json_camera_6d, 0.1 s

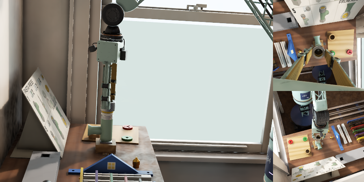R -110 39 1788, -7 97 24, 22 -22 95, 57. Camera 674, 7 -97 -24
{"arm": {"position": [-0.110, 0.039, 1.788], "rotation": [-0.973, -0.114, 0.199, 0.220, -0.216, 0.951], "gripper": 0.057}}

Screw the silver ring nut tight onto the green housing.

{"arm": {"position": [-0.112, 0.045, 1.789], "rotation": [-0.973, -0.115, 0.199, 0.220, -0.217, 0.951], "gripper": 0.048}}
